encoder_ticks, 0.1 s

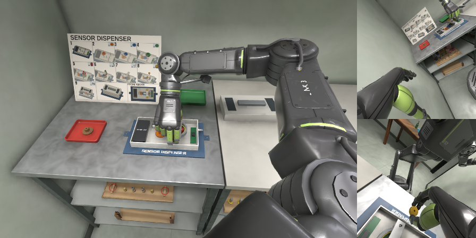R joints 98 55 -108 95 130 -87 -107, 387 -246 902, 2 1 -100, -77 63 -1, 19, tips 15 29 124, 24 63 125, 6 62 125, -10 41 58, -22 42 52. L joints -18 69 70 122 106 -107 -8, 268 414 1075, 0 0 -100, -85 53 0, 96, tips 15 12 123, 21 -106 124, 4 -106 125, -13 -107 122, -28 -104 102. Torso joints 373. Base. Head -36 45. Camera 87 -47 1344, 57 -41 -71, -59 -81 0
3167,2674,824,3128,3526,1056,832,19,15,29,124,24,63,125,6,62,125,-10,41,58,-22,42,52,1842,2828,2844,3436,3255,836,1962,96,15,12,123,21,-106,124,4,-106,125,-13,-107,122,-28,-104,102,373,0,0,2048,1639,2562

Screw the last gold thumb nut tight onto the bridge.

3171,2608,809,3079,3495,957,666,4,16,37,123,23,58,125,6,58,124,-10,42,58,-21,41,53,1842,2828,2843,3436,3255,836,1962,96,15,12,123,21,-106,124,4,-106,125,-13,-107,122,-28,-104,102,373,0,0,2048,1640,2561
